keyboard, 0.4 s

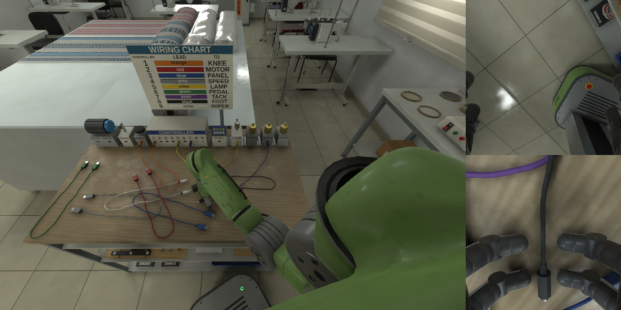R -104 712 360, 0 100 0, 51 0 -86, 23, tips 18 -20 131, 18 20 130, -18 20 130, -18 -19 130. L -565 684 -96, 0 100 0, 61 0 79, 126, tips 18 74 147, 18 -74 147, -18 -74 147, -18 74 147. Base. Head -30 50. Camera 710, 0 76 65, 100 0 0

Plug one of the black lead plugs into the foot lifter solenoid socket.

R> f1 x10 thumb 0 6 0 index 0 -6 0 middle 0 -5 0 ring 0 5 0
